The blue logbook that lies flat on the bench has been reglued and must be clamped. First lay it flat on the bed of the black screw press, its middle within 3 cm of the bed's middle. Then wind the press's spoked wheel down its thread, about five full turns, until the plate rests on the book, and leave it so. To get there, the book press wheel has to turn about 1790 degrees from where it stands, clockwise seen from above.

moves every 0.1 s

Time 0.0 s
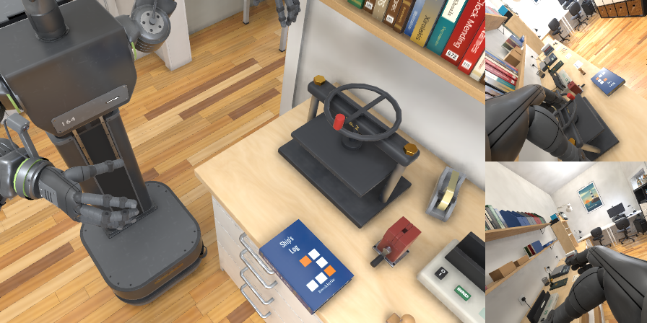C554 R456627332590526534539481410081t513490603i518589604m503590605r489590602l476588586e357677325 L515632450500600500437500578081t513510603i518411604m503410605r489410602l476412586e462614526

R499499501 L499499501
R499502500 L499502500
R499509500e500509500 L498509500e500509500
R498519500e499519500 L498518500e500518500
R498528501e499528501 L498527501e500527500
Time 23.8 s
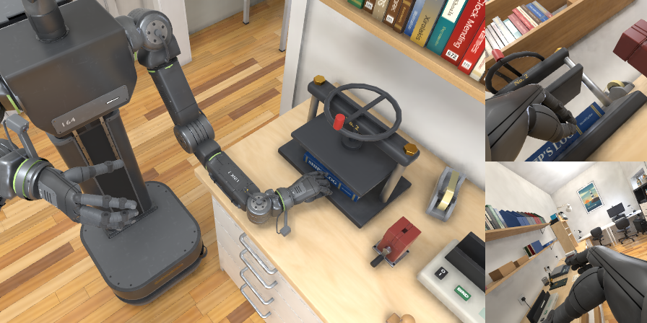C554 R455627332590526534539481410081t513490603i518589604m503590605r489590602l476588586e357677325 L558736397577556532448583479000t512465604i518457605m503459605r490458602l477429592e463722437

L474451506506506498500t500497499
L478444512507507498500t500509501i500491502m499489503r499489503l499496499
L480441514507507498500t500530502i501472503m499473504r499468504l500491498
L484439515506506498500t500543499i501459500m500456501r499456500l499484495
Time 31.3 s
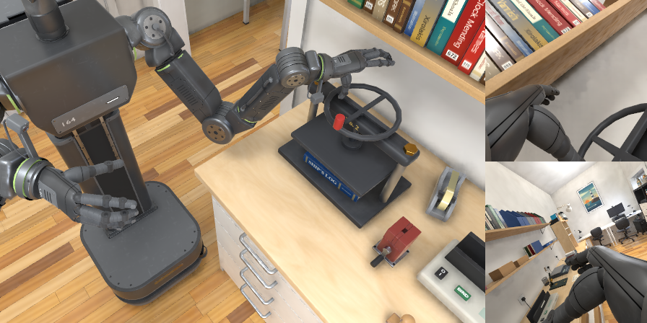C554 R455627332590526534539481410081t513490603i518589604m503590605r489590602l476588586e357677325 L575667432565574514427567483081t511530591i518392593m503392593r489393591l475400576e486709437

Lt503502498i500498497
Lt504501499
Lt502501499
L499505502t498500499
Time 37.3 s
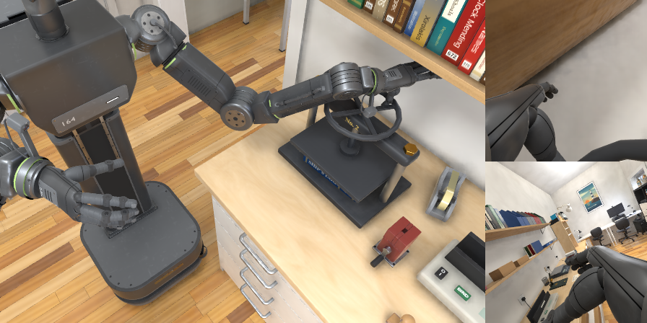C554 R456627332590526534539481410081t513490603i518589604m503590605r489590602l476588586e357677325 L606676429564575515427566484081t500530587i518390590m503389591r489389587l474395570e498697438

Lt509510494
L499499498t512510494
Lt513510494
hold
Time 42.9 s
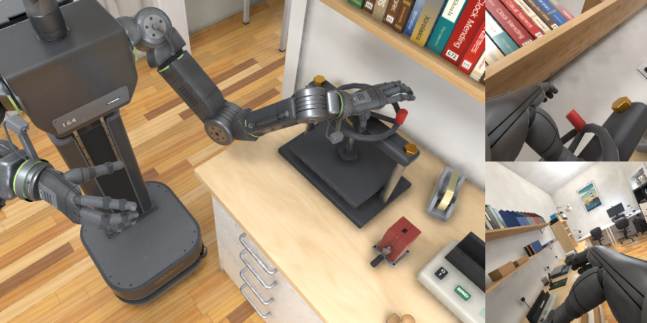C554 R456627331590526534539481410081t513490603i518589604m503590605r489590602l476588586e357677325 L585676412566574514428568484081t516531589i518390590m503389591r489389587l474395570e486708434

R498499503 L458498551e478525519
L477497560t495509491
R498499502 L493495565t493508492
L507495558e506503520
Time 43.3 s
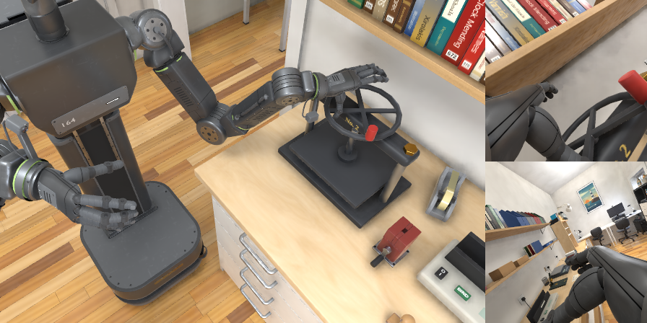C554 R455627332590526534539481410081t513490603i518589604m503590605r489590602l476588586e357677325 L573676427566574514428567483081t522532587i518390590m503389591r489389587l474395570e481715442

L514496546t491507493e508498508
R500499502 L517498531t490507493e507495501
L516500520t490507493e507495501
L512500513t490507493e506497502
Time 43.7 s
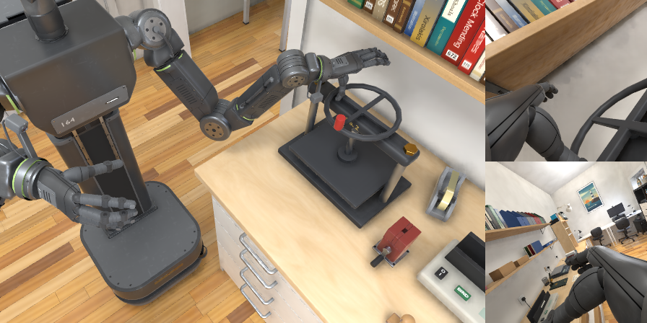C554 R455627332590526534539481410081t513490603i518589604m503590605r489590602l476588586e357677325 L577675441565575514427566483081t518532588i518390590m503389591r489389587l474395570e483714444

Lt491507493
Lt490506493
L505501506
Lt489506494
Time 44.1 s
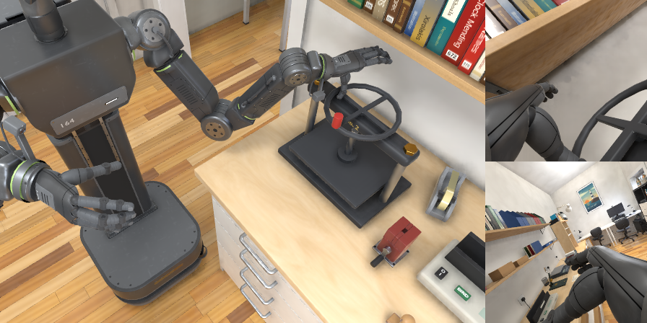C554 R455627331590525534539481410081t513490603i518589604m503590605r489590602l476588586e357677325 L577675441565575514427566482081t517532587i518390590m503389591r489389587l474395570e484713443

hold
hold
L499499497
L494497488t489506494
L491491481t490506494
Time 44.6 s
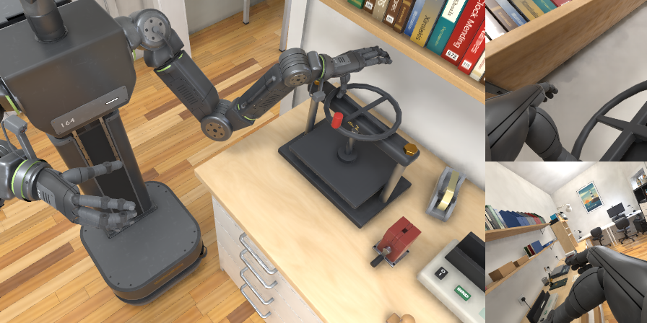C554 R455627332590526534539481410081t513490603i518589604m503590605r489590602l476588586e357677324 L577674440564575515427566482081t512531588i518390590m503389591r489389587l474395570e484713442

R500499502 L489485478t495506494
L483478474t502503499
R498500500 L476475472t505501500
R498500500 L466476467t505500500
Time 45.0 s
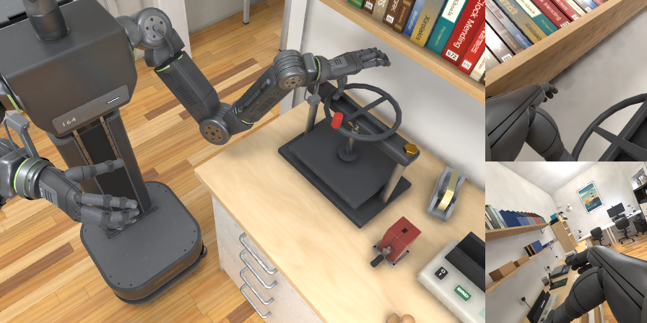C554 R456627332590526534539481410081t513490603i518589604m503590605r489590602l476588586e357677325 L572669433565575515427567483081t510531589i518390590m503389591r489389587l474395570e483711437

R499499501 L458479464t502500500e478492459
L452481461t501500500e469492454
L448483460e469494461
L447485459t501500500e467494465
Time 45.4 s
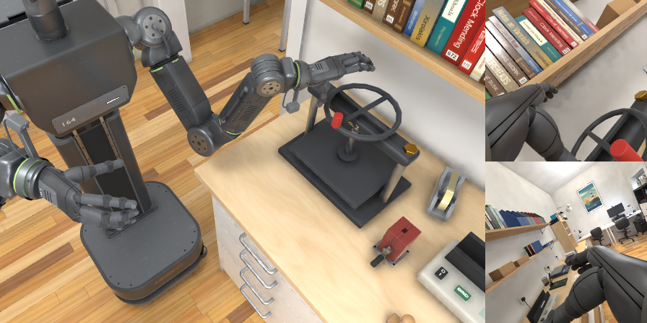C554 R455627332590526534539481410081t513490603i518589604m503590605r489590602l476588586e357677325 L558662420565574514428567484081t512531589i518390590m503389591r489389587l474395570e476709424

L449488461e465494468
L463491472e472494474
L479495485
hold
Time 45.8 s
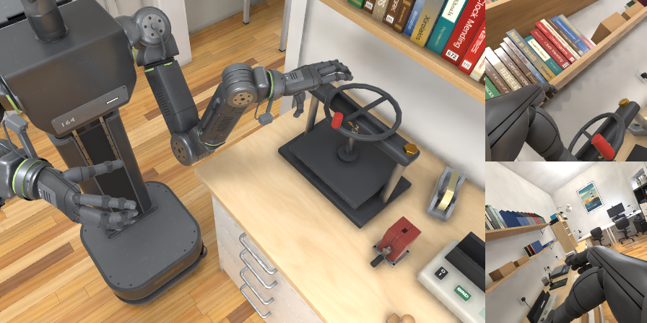C554 R455627332590526534539481410081t513490603i518589604m503590605r489590602l476588586e357677325 L545659410565574515428567483081t513531589i518390590m503389591r489389587l474395570e466708416

hold
hold
hold
hold
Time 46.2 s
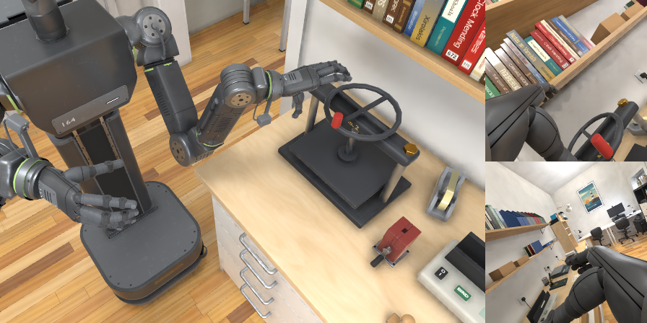C554 R456627332590526534539481410081t513490603i518589604m503590605r489590602l476588586e357677324 L545659409565574515427567483081t513531589i518390590m503389591r489389587l474395570e466707415

hold
hold
hold
hold
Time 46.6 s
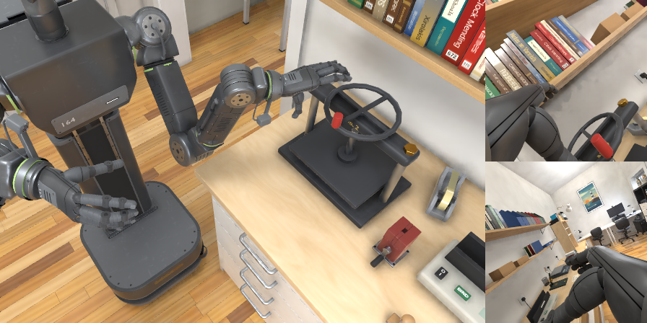C554 R455627332590526534539481410081t513490603i518589604m503590605r489590602l476588586e357677325 L544659409565575515427567483081t513531589i518390590m503389591r489389587l474395570e466707415

hold
hold
hold
hold
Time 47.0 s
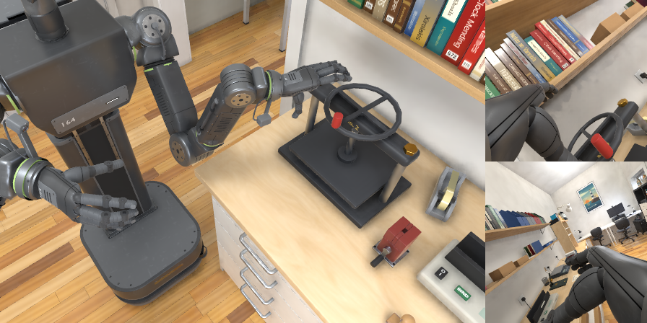C554 R455627332590526534539481410081t513490603i518589604m503590605r489590602l476588586e357677325 L544659409565575515427567483081t513531589i518390590m503389591r489389587l474395570e466707415

done
